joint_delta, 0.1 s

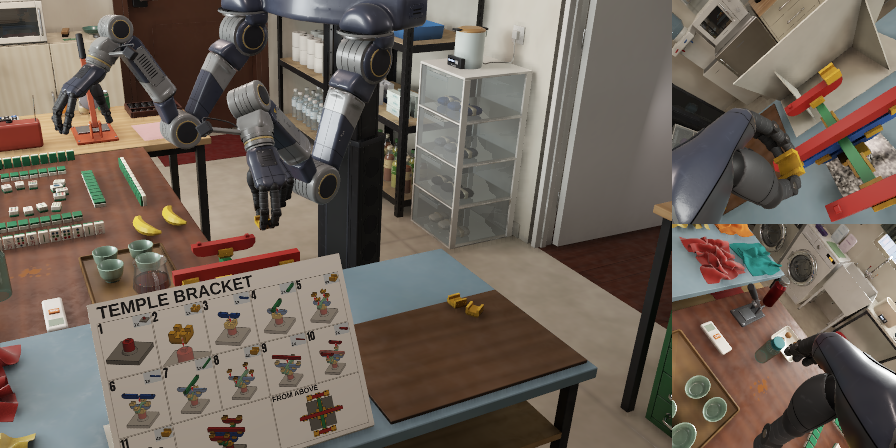R joints 12 45 4 104 7 -113 -11, 521 -281 318, 0 0 -100, 100 0 0, 96, tips 15 -12 123, 21 106 124, 4 106 125, -13 107 122, -28 104 102. L joints -4 34 5 102 -40 -113 45, 486 307 246, 1 0 -100, -37 -93 0, 25, tips 15 -26 124, 24 -66 126, 6 -66 125, -10 -43 56, -22 -42 51. Torso joints 686. Base. Camera 1340 1281 837, -67 -61 -42, -68 73 1

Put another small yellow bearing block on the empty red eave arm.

R500501500500500499500500 L422565534415459505537485t501484496i499508498m500508497r500500500l501501501 B500500500
